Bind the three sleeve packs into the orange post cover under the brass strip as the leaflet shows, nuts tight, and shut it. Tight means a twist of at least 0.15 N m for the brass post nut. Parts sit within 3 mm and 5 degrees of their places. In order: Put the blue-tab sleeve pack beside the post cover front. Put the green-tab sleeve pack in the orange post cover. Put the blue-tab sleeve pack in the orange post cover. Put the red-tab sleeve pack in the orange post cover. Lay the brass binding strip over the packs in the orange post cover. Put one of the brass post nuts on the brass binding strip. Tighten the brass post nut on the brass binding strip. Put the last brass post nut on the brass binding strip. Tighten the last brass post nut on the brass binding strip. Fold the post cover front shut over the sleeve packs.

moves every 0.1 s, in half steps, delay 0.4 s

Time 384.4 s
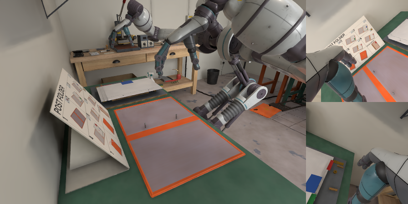C527 R445538545500600500402500479119t521486652i530630654m506630655e501531652 L522541394501600500598499520119t521513652i530370654m506370654e638547364

hold
B499502502
B497506506
B493513512
B490520517
B487525523
B484529527
B482533530
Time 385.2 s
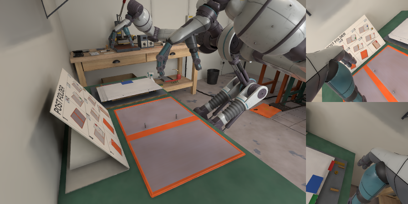C527 R446538540501600500403500477119t521486652i530630654m506630655e501531647 L526541391501600500598499522119t521513652i530370654m506370654e643546361

B481535531
B481535533
B481534533
B482533531
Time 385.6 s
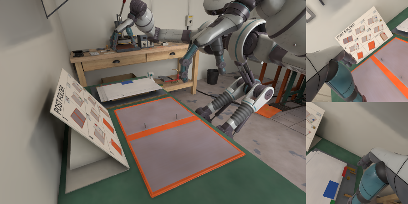C527 R455538515500600500405500470119t521486652i530630654m506630655e502531626 L546541372501600500596499529119t521513652i530370654m506370654e665547352

B483530527
B486526523
B489521519
B492515514
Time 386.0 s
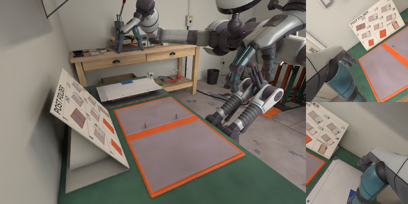C527 R470538485500600500408500461119t521486652i530630654m506630655e506531601 L574541352500600501593499538119t521513652i530370654m506370654e693547343

B496508508
hold
hold
hold
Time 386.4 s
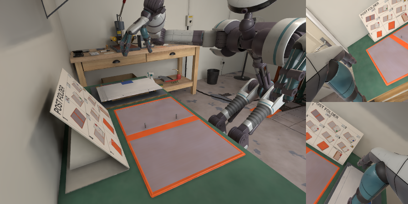C527 R480538467500600500410500456119t521486652i530630654m506630655e509531585 L592541340500600501590500543119t521513652i530370654m506370654e712547339

hold
hold
hold
hold
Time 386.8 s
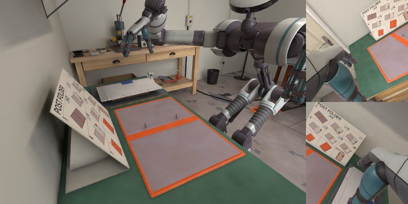C527 R480538467500600500411500455119t521486652i530630654m506630655e509531584 L592541340501600500590499543119t521513652i530370654m506370654e713547339

hold
hold
hold
hold
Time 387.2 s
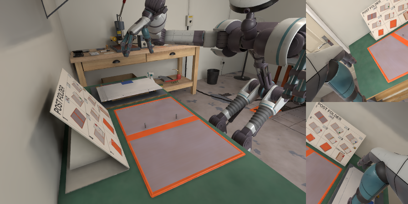C527 R481538467500600500411500455119t521486652i530630654m506630655e509531584 L593541340501600500590499543119t521513652i530370654m506370654e713547339

hold
R495498498499500503500
R491496493498498505500
R486496490495498508500
R482494485493498511500e502496506
R477490483492498514500e503490508
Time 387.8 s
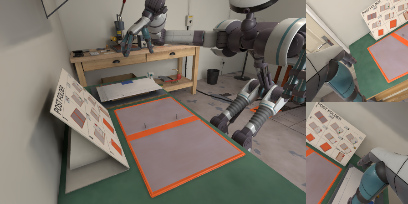C527 R480538466500600500411500455119t521486652i530630654m506630655e509531584 L593541340501600500590499543119t521513652i530370654m506370654e713547339

R473484480491496516500e503490508
R468482478489494521500e503496509
R466478476487492524500e504496511
R465476475487490528500e505498513
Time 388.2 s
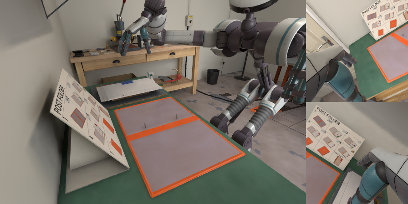C527 R476536463492600496412491454119t521486652i530630654m506630655e510530585 L593541340501600500590499543119t521513652i530370654m506370654e713547339

R464472473488490530500e504496511
R465468470487488533500e505496513
R465462468488486536500e505496513
R469458467489482540500e506494517
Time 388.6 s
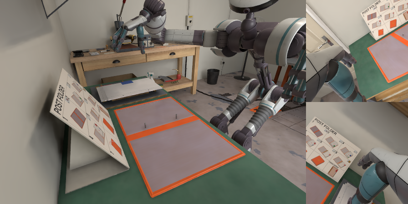C527 R468531458476596487417473451119t521486652i530630654m506630654e510529586 L593541340501600500590499543119t521513652i530370654m506370654e713547339

R475454467490480542500e507492519
R482454468491478544500e507496519
R488454466491476546500e507496519
R496454467495472549500e510490520
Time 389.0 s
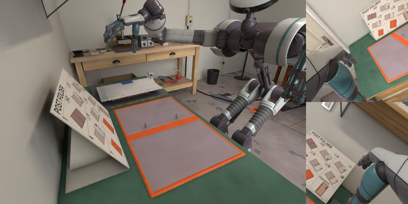C527 R460523451455586477432450446119t521486652i530630654m506630654e511527588 L593541340501600500590499543119t521513652i530370654m506370654e713547339

R506458466497470550500e509490518
R520460467500468551500e508494516
R529476468504466552500e507496514
R538482469509464552500e508494516
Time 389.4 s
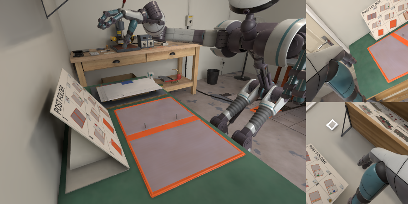C527 R457513443435567464462430439119t521486652i530630654m506630654e512525591 L593541340501600500590499543119t521513652i530370654m506370654e713547339

R545496473513462553500e510494520
R549502477517462558500e509498518
R545508488522464566500e510500520
R531508497528468577500
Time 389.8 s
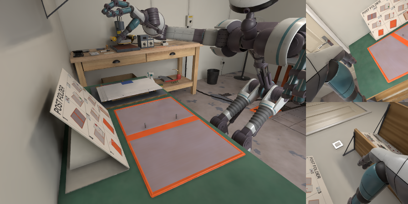C527 R462506436425542449505426433119t521486652i530630654m506630654e514523594 L593541340501600500590499543119t521513652i530370654m506370654e713547339

R517506506533472590500
R507510514536474598500
R504522522537476599500
R499534526538476597500
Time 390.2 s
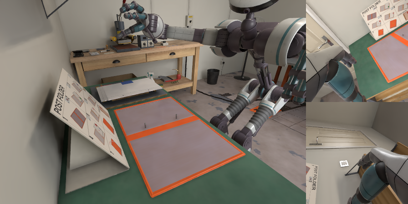C527 R471505432426515434552452430119t521486652i530630654m506630654e516522598 L593541340501600500590499543119t521513652i530370654m506370654e713547339

R495546532542476595500
R486556537545476592500
R482564543545476586500
R476572551547474581500
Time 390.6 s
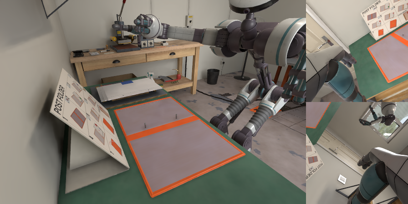C527 R473508436440484422576519438119t521486652i530630654m506630654e518523602 L593541340500600500590499543119t521513652i530370654m506370654e713547339

R471578560549474576500
R465578566551474569500
R462576571551474562500
R457576580553474557500e506500511
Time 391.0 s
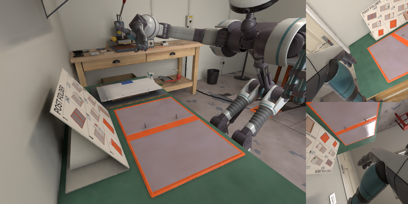C527 R471521444469481407552578467119t521486652i530630654m506630654e520522606 L593541340500600500590499543119t521513652i530370654m506370654e713547339

R455572587553476551500
R455566591553476544500
R456558593550478537500
R458550594550480531500
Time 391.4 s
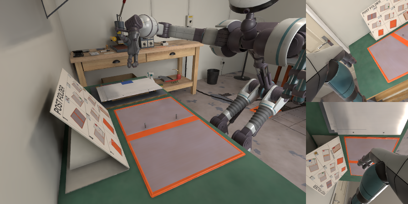C527 R464539460493507401511599506119t521486652i530630654m506630654e522522609 L593541340500600500590499543119t521513652i530370654m506370654e713547339

R460546594548482527500
R463538590544484522500e505502507 Le500500500
R468532586540486517500e501504504
R472526581539488513500e505502507
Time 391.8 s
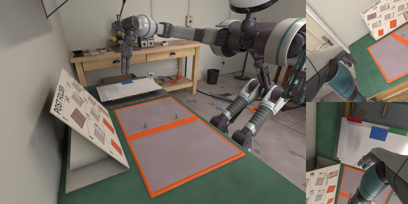C527 R456553480503541409480589540119t521486652i530630654m506630654e524521612 L593541340501600500590499543119t521513652i530370654m506370654e713547339

R476520573534490511500
R481514565531492508500
R484510555525494505500
R489508545521494505500
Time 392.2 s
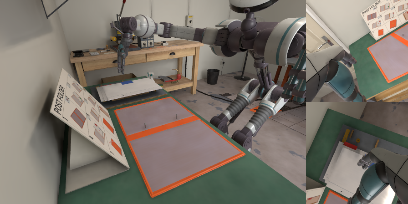C527 R449561500505567426463570561119t521486652i530630654m506630654e526521614 L593541340501600500590499543119t521513652i530370654m506370654e713547339

R492506535516496503500
R494502524511498502500
R497502514507498502500
hold
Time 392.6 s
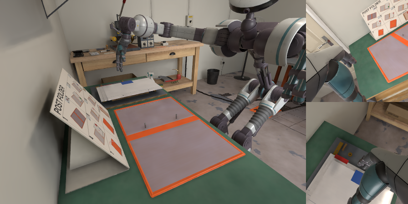C527 R445564513506580440456556570119t521486652i530630654m506630654e526521615 L593541340501600500590499543119t521513652i530370654m506370654e713547339

hold
hold
hold
hold
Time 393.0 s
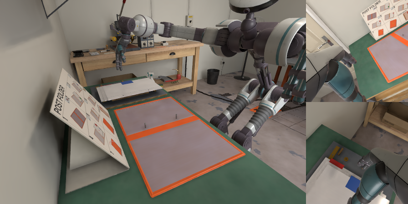C527 R445565516506583444454552572119t521486652i530630654m506630654e527521615 L593541340501600500590499543119t521513652i530370654m506370654e713547339

L497502499503498501500
L495504498505498502500
L492506496506498504500e494514500
L490508495508496504500e493522498
L488508496508494505500e487522499
L483510495511494507500e487528499
L482510496514494508500e485530499
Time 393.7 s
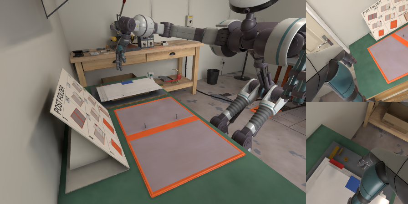C527 R445565516506583444454552572119t521486652i530630654m506630654e527521615 L592542340499600503590499544119t521513652i530370654m506370654e712548339

L477512496515494507500e482532498
L473514497516494509500e476534498
L469514497516494509500e476538498
L464514501519492510500e470540498
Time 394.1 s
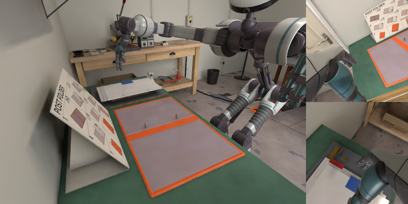C527 R445565516506583444454552572119t521486652i530630654m506630654e527521615 L589543339495599510588500548119t521513652i530370654m506370654e710553339

L460512502519492510500e465538498
L455514504521494509500e459542498
L447514507522494509500e454542498
L442512511523494511500e446542499
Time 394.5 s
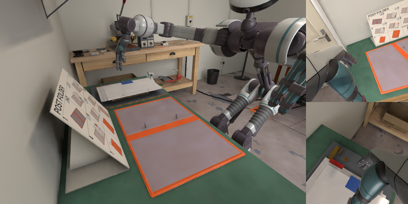C527 R445565516506583445454552572119t521486652i530630654m506630654e526521615 L583546339489597521586499552119t521513652i530370654m506370654e704560338

L436510517523494511500e444540499
L431506521524494508500e438536500
L424504526524496508500e432532500
L420506532525496505500e425530500
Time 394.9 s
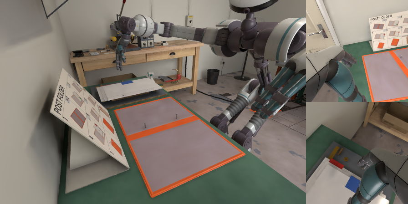C527 R445565516506583445454552573119t521486652i530630654m506630654e526521615 L572549341481592536583495556119t521513652i530370654m506370654e695569338

L415506540527496505500e420528502
L410504550530496502500e416522503
L405506561532496499500e410516505
L402508570534496494500e405510508
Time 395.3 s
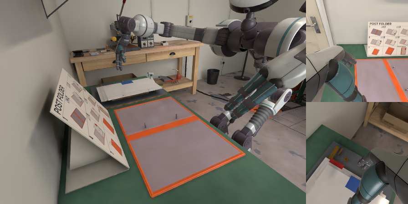C527 R445565516506583445454552573119t521486652i530630654m506630654e526521615 L557549347475583551582490557119t521514652i530370654m506370654e680575337

L399510580534496488500e398506512
L397512591534496483500e394498514
L399514601534496477500e393492516
L402516611533496473500e391484521
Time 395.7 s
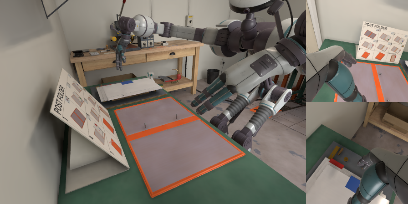C527 R445565516506583445454552573119t521486652i530630654m506630654e526521615 L538550359474570567580476555119t521514652i530370654m506370654e661579338

L406514616528494471500e392476525
L412514620522494468500e393470527
L417512622517492466500e394462531
L424512622513492465500e397454534
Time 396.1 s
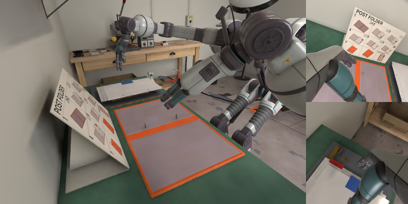C527 R445565516506583445454552573119t521486652i530630654m506630654e526521615 L517552379482554582573451548119t521514652i530370654m506370654e637577342

L431510619508490465500e402448536
L440512614505488466500e408446538
L447510609499488468500e413440541
L453512603495488470500e420436543
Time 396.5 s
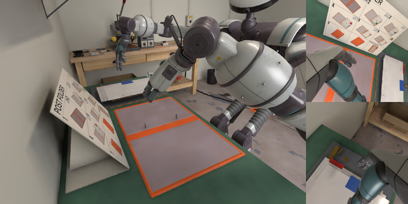C527 R444565516506583445454552573119t521486652i530630654m506630654e526521615 L499554405491544589556428541119t521514652i530370654m506370654e614569349

L459514596491486469500e427432544
L464514588490484472500e430434547
R500500500 L468512580487482475500e437436549
L473514570485482476500e443436549
